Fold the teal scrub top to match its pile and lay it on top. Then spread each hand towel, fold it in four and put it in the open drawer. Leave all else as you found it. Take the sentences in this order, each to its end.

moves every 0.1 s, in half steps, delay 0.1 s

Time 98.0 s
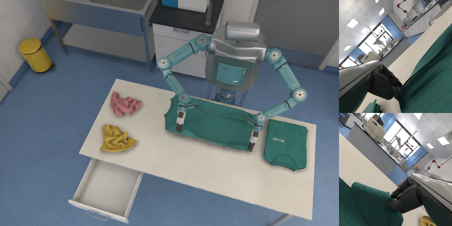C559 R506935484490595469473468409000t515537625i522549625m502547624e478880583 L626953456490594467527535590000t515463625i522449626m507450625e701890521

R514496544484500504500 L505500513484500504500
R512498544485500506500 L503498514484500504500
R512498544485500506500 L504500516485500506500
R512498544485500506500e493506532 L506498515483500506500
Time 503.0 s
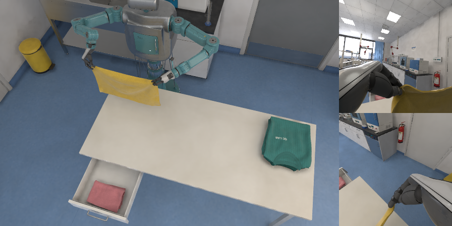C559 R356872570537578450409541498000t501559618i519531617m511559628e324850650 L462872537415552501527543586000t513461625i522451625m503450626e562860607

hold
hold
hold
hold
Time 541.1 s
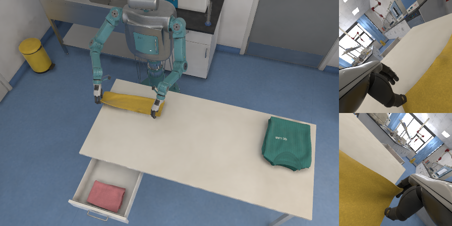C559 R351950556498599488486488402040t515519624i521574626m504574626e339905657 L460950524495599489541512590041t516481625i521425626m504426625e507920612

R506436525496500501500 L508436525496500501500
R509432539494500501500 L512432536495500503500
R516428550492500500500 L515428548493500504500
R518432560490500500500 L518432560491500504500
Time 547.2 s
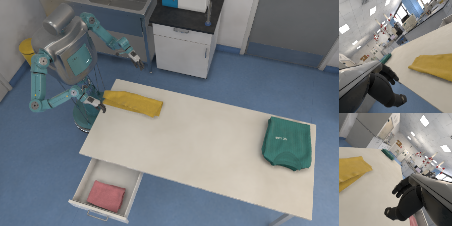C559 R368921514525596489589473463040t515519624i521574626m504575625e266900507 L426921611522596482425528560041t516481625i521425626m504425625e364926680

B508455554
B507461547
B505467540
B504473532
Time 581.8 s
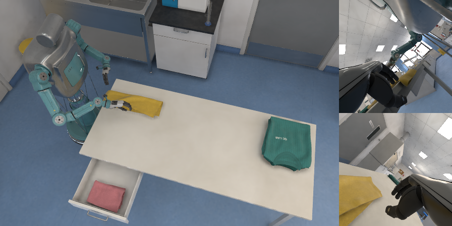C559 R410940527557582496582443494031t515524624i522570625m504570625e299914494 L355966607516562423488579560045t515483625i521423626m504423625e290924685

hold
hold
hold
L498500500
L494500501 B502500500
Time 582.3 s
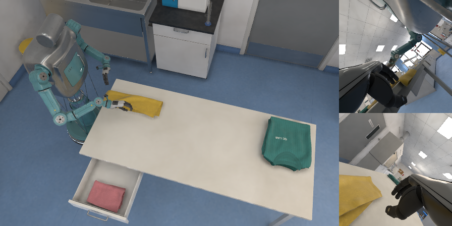C559 R411940527557582496582443494031t515524624i522570625m504570625e299915494 L355966607516562423488579560045t515483625i521423626m504423625e290924685

L490500502e494496508 B505500500
L487502505e492494510 B507500500
R502500500 L483502506 B509500500
L477500505 B511500500
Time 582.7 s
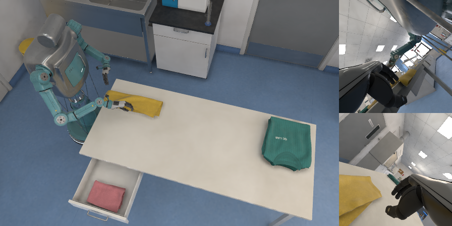C559 R413940526557582496582443494031t515524624i522570625m504570625e302915493 L354966607516562423488579560045t515483625i521423626m504423625e291923685

L473500506 B513500500
L473500508 B514500500
L471500509 B514500500
L469500509 B515500500
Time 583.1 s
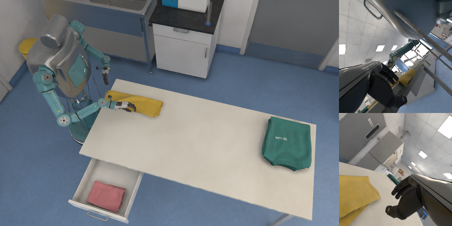C559 R418940525557582496582443494031t515524624i522570625m504570625e306915492 L354966607516562423488579560045t515483625i521423626m504423625e292921685

L467500510 B515500500
L469500509 B515500499
L471500509 B515500499
L471500509 B514500500
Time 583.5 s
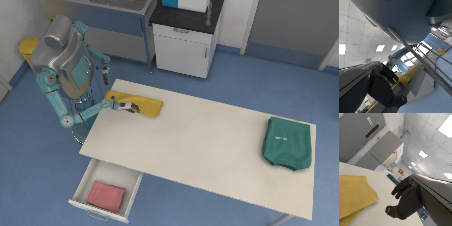C559 R424940523557582496582443494031t515524624i522570625m504570625e312915490 L354966607516562423488579560045t515483625i521423626m504423625e293918683

L475500508 B512500500
L479500507 B510500500
L482500504 B508500500
L486500503 B506500500
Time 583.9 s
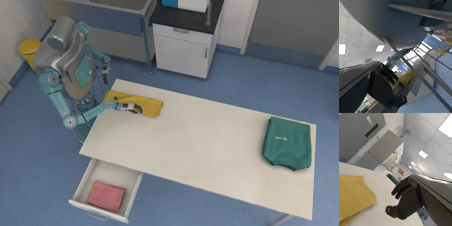C559 R429940521557582496582443494031t515524624i522570625m504570625e318915488 L354966607516562423488579560045t515483625i521423626m504423625e294916682

L490500502 B504500500
hold
hold
hold
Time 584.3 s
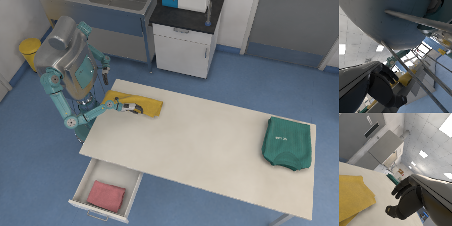C559 R431940521557582496582443494031t515524624i522570625m504570625e319915488 L354966607516562423488579560045t515483625i521423626m504423625e294915682

R536516504500502502500
R572532508501502504500
R582538510499502504500
R572534508499504504500
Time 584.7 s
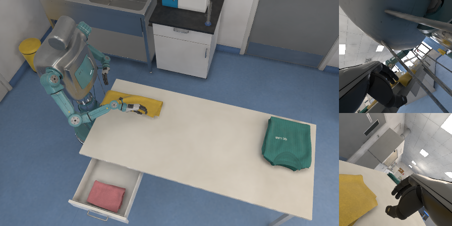C559 R440945522555583496583444493031t515524624i522570625m504570625e325915492 L354966607516562423488579560045t515483625i521423626m504423625e294915682

R559530507501504504500
R548524505501504504500
R540520505501502504500
R531518503
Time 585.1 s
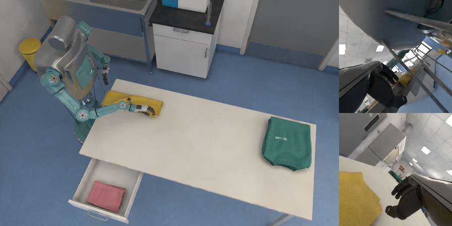C559 R452951523553585494584447491031t515524624i522570625m504570625e337914502 L354966607516562423488579560045t515483625i521423626m504423625e294915682

R523516503501500504500
R521514501
R515512501501500504500
R511508502
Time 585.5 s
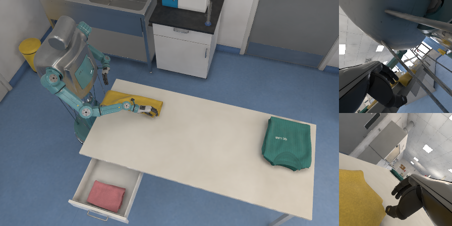C559 R457954524551586495586449491031t515524624i522570625m504570625e343912507 L354966607516562423488579560045t515483625i521423626m504423625e294915682

hold
hold
hold
R500508502
R500514502
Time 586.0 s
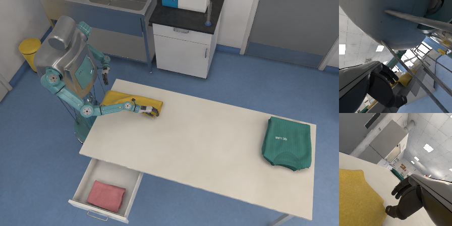C559 R458955524550586495586450491031t515524624i522570625m504570625e344911509 L354966607516562423488579560045t515483625i521423626m504423625e294915682

R500514502
R501512498
R506508499
R508504498
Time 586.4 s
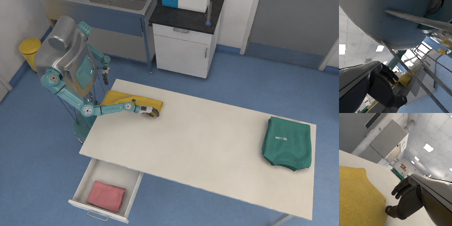C559 R458958524550586495586450490031t515524624i522570625m504570625e345911511 L354966607516562423488579560045t515483625i521423626m504423625e294915682

R512500499498500500500
R516500496
R518500496
R516502498
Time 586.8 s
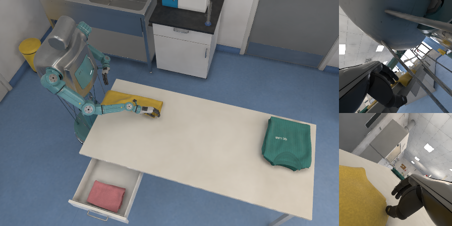C559 R461958523550587494586450491031t515524624i522570625m504570625e348909513 L354966607516562423488579560045t515483625i521423626m504423625e294915682

hold
R504500499
hold
hold
Rt499501501
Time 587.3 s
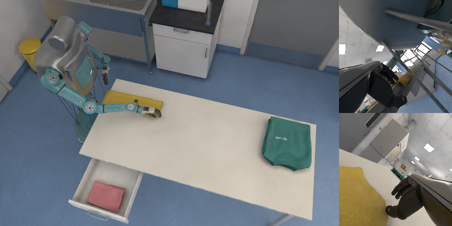C559 R462958523550587494586450491031t515524624i522570625m504570625e349908514 L354966607516562423488579560045t515483625i521423626m504423625e294915682

R500498500t499493501i500506500m500506500
R500492500t499488500i500509500m500510500
R500486498t500486500
R500482498t500488499
R495478497t500494500e496494474
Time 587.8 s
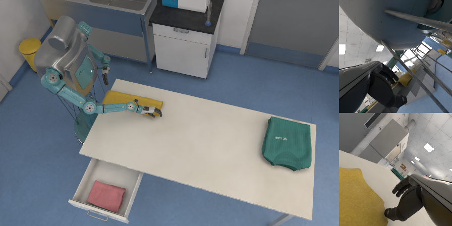C559 R462956523550587494586450491050t515513625i522578625m504579625e349908512 L354966607516562423488579560045t515483625i521423626m504423625e294915682

R489474498500498498500t500501500
R479470497501496498500t501504500
R465468500501494498500
R454466498499494496500t500503500
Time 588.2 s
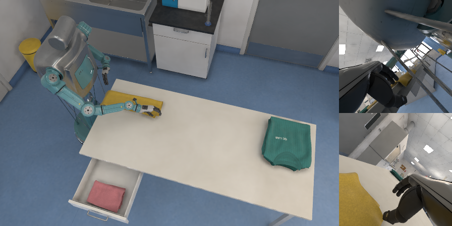C559 R459950523551586495586449492052t515512624i522579625m504579625e344909504 L354966607516562423488579560045t515483625i521423626m504423625e294915682

R451468499499494496500
R446472498501494496500t500501500
R442474497501492496500
R435478494501490496500
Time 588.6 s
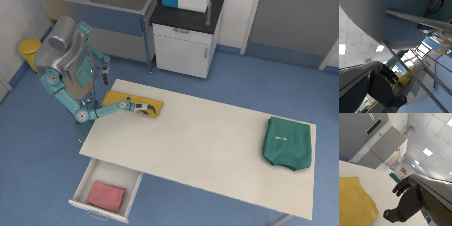C559 R448943522554584497584446496050t515514624i522579625m504579625e334911494 L354966607516561423488579560045t515483625i521423626m504423625e294915682

R429480494501488494500
R422482493499488494500e432496446
R419482494499490494500e431490448
R419486496501490494500
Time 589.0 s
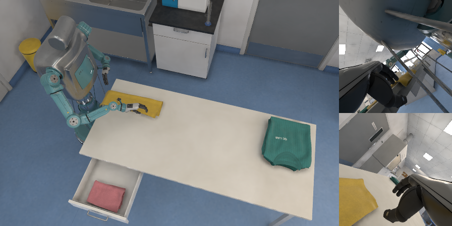C559 R433939521557582501582443503050t515514624i522579625m504579625e320910483 L354966607516561423488579560045t515483625i521423626m504423625e294915682

R424490499501488496500
R431492502501488496500
R437494502501490494500
R441498503501490494500
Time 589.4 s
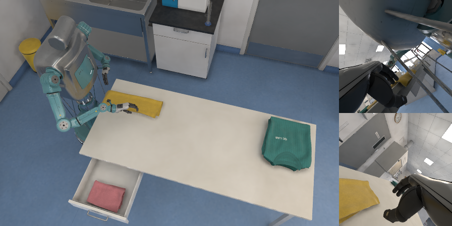C559 R417936522560580506579439509050t515514624i522579625m504579625e306909477 L354966607516562423488579560045t515483625i521423626m504423625e294915682

R444498505501490494500
R444498505501490494500
R446498504503490495500
R450500505503490495500
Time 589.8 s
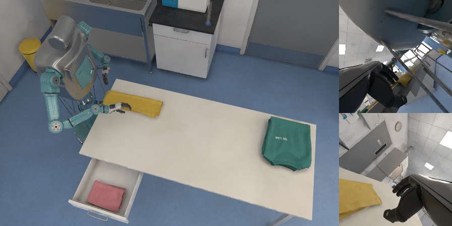C559 R405936523563577511575436514050t515514624i522579625m504579625e294907475 L354966607516562423488579560045t515483625i521423626m504423625e294915682

R452500507501492494500
R463500507499494496500
R482500502500496498500
hold
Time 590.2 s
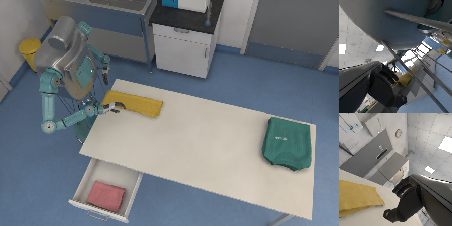C559 R397935524565575515573434518050t515514624i522579625m504579625e286907475 L354966607516561423488579560045t515483625i521423626m504423625e294915682

hold
hold
hold
L502500500 B499500500
L506500499 B497500500
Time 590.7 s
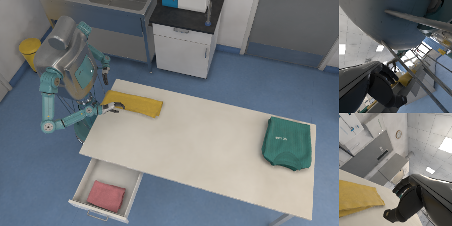C559 R396935524565574515572433518050t515514624i522579625m504579625e286907475 L354966607516562423488579560045t515483625i521423626m504423625e294915682

L510500500 B495499500
L514500499 B493498500
L518500498 B491498500
L522500497 B490498501
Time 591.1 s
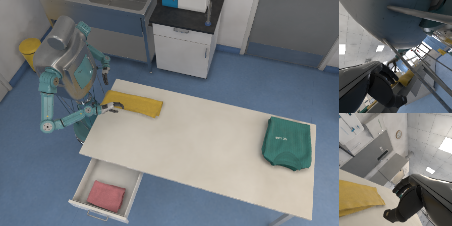C559 R394935524565574515572433518050t515514624i522579625m504579625e283907475 L354966607516561423488579560045t515483625i521423626m504423625e293916682

L524500497 B489498501
L528500496 B487498500
L530500495 B486498500
L530500497 B485498501
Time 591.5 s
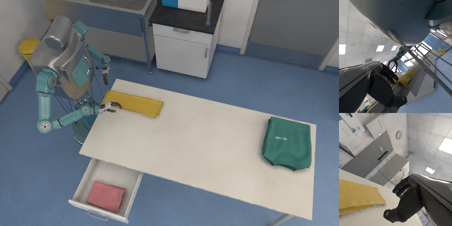C559 R389935525565575516572433518050t515514624i522579625m504579625e278907476 L354966607516561423488579560045t515483625i521423626m504423625e292919682

L532500497 B484498501
L534500496 B484497500
L532500497 B485497500
L532500495 B485497500
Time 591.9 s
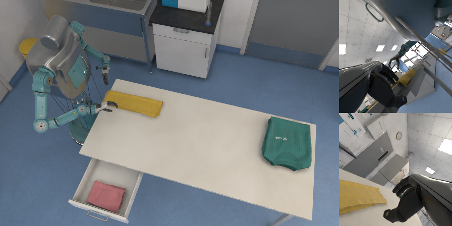C559 R382935526565574516572433518050t515514624i522579625m504579625e271907477 L354966607516561423488579560045t515483625i521423626m504423625e290921682

L530500495 B486498501
L528500496 B486498501
L526500498 B487498500
L524500497 B489498500
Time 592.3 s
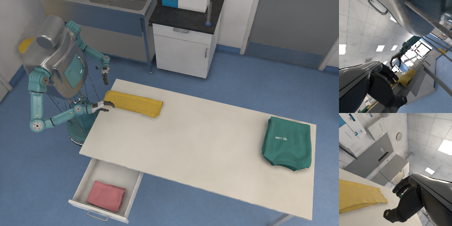C559 R376935527565574516572433518050t515514624i522579625m504579625e265907477 L354966607516561423487579560045t515483625i521423626m504423625e288923682

L520500497 B491498500
L518500498e519502504 B492499500
L514500499e516502507 B494499500
L508500500500502500500e511502502 B496499501
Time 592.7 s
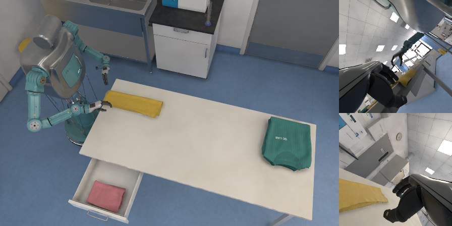C559 R372935527565574516572433518050t515514624i522579625m504579625e261907478 L354966607516561423487579560045t515483625i521423626m504423625e288924683

Le504502499
hold
hold
hold
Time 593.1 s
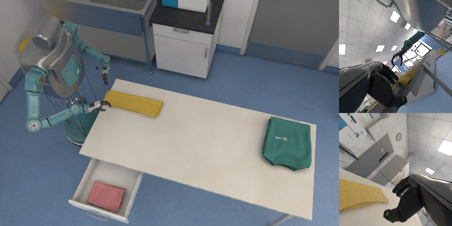C559 R371935527565574516572433519050t515514624i522579625m504579625e261907478 L354966607516561423488579560045t515483625i521423626m504423625e288925683

hold
R479502505501496498500t500497500i500504500m500503500 L497500497498498500500t500503500i500498500m500498500
R460504511503492493500t500492500i500508500m500508500 L496500491496494499500t500508500i500492500m500492500
R452506513504490491500 L493500489496492499500t500510500i500490500m500490500
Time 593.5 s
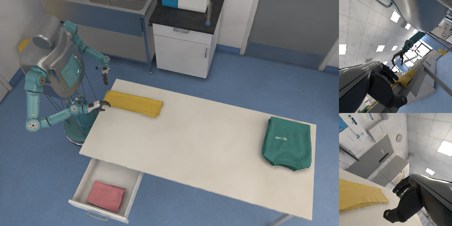C559 R367936529566573518570432520056t515512624i522583625m504583625e256907479 L353966607517560422487580559050t515486625i521421626m504421625e287925682

R454510515504490491500 L493500489496492499500i500492500m500492500
R457514516502490491500 L495500489496492499500
R459514518503490493500 L497498488495494497500
R461516517504490493500 L497498488495494497500
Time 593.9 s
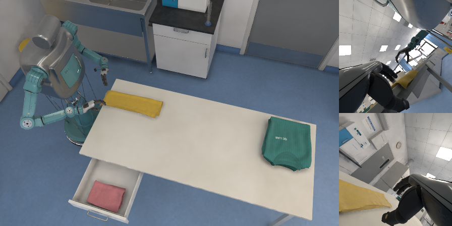C559 R359937532568569524565427523065t515507624i522587625m504587625e247910485 L352966604521558421485581556065t515493625i521413626m504413625e284925679

R463518517504490491500 L497500486496492499500
R463518519502490491500 L495500487496492499500
R465518518503490493500 L495500489496494499500
R468522520504492491500 L495500487496494499500e490500490
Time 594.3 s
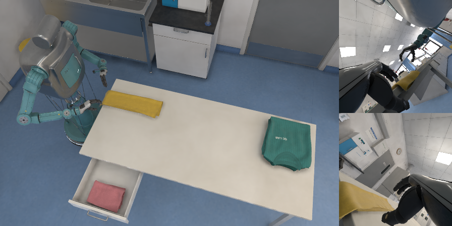C559 R350941536570564532558423526065t515507624i522587625m504587625e235914498 L352966602527555421483584552065t515493625i521413626m504413625e281926674

R468528522506494488500 L497500486496492499500e492500494
R469532526507496488500 L497500486496492499500e492500494
R469536528506496490500 L497500486496494499500e494500491
R474540529506494488500 L496500484496494499500e494500491
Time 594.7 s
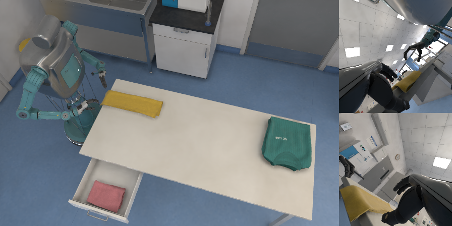C559 R344947542574556537550417525065t515507624i522587625m504587625e230918513 L351966599531552420481585548065t515493625i521413626m504413625e279926673

R476540530506494488500 L497500486495492497500e494500493
R484536530506496488500 L497500486495492497500e494500491
R492532528506496490500 L498500484495494497500e495502489
R500528525504498493500 L500500484496494499500e494502485
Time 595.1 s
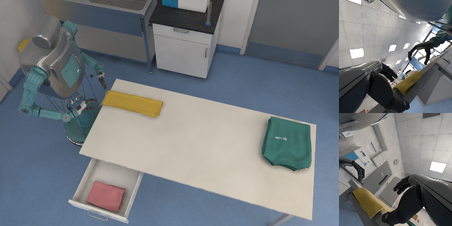C559 R340955548577548541542412523065t515507624i522587625m504587625e231922523 L351966596536549420480587544065t515493625i521413626m504413625e278926671

R503526524503500495500 L500500484496494499500
R503522524501502498500 L500498484497494497500
R503522524501502498500 L500498484495492497500
R506520525501502498500e513510513 L502500483496492499500
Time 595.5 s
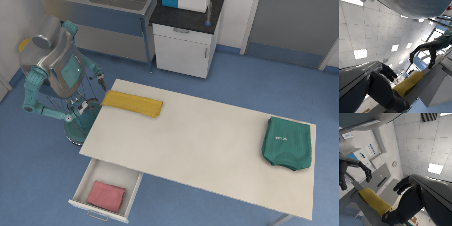C559 R341959552579545542540411521065t515507624i522587625m504587625e234924528 L351965592540546421480589541065t515493625i521413626m504413625e277926668

R510520524501502498500e515510503 L502502483496494499500
R511518522501504498500e516508498 L502500483495494497500
R511516522501504498500e518508500 L502498481495494497500
R512514524501502496500e521508501 L502500481498492499500
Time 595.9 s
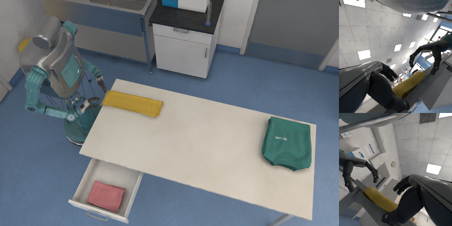C559 R343963557581543540538410519065t515507624i522587625m504587625e237926529 L352965589545543421479591537065t515493625i521413626m504413625e276927663

R514512524501502498500e521510501 L502500483498494499500
R509508514e512506499 L502500489498496499500
R503504503500500500500
R500500500
